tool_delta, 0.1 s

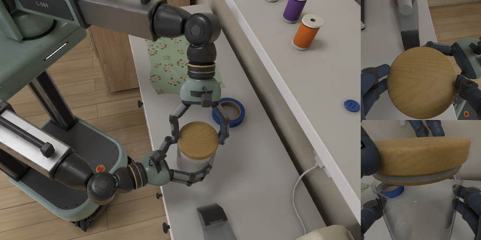R 46 615 304, 86 21 46, 47 1 -88, 91, tips 0 -57 146, 12 51 147, -12 52 147. L 53 538 312, 1 84 -54, -100 0 -3, 91, tips 0 57 146, 12 -51 147, -12 -52 147. Camera 1550, 1 83 56, 100 -1 0

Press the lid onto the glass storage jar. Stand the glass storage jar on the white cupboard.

R501500500500500500485t500535497i500471497m500471497 L496500506500500500485t500464497i500529497m500529497
